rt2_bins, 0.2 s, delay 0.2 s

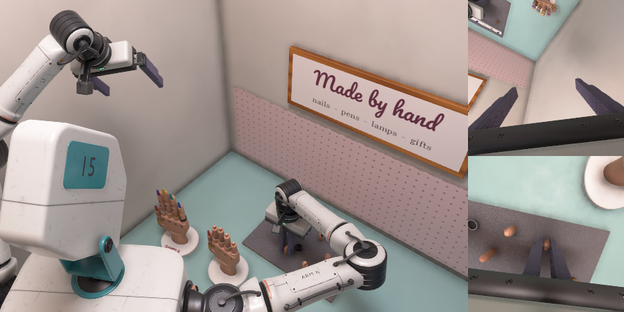R 423 -372 831, 0 0 -100, 52 85 0, 16. L 495 15 1379, 56 -10 -82, -5 99 -15, 128. Base. Camera -338 -342 1930, 73 11 -68, 9 -99 -6

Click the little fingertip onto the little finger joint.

0 127 130 144 128 128 118 255 128 128 128 128 128 128 0 128 128 128
